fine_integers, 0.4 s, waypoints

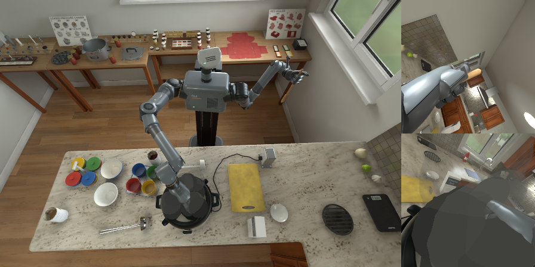R 735 -39 306, 1 -1 -100, 64 77 0, 13, tips 14 32 122, 25 63 123, 6 59 123, -14 66 121. L 16 541 479, 85 -40 34, -43 -90 1, 0, tips 57 -99 77, 25 -46 57, 6 -44 53, -14 -42 47. Base. Camera 922 70 1272, -51 -7 -86, -11 99 -1
73474,-3874,30622,10557,29456,-88,1257,1371,3186,12175,2496,6264,12349,560,5922,12278,-1428,6588,12054,1582,54113,47941,15798,-3472,22559,0,5703,-9888,7713,2529,-4564,5656,560,-4377,5311,-1364,-4155,4695,0,0,0

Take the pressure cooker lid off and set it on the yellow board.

73251,-3811,31819,10518,29404,-1,47,1966,6090,10973,2300,4327,11592,560,5411,12096,-1417,5968,11859,1296,54111,47951,15780,-3481,22575,0,5707,-9885,7712,2532,-4691,5563,560,-4669,5237,-1366,-4274,4609,-3,0,-3
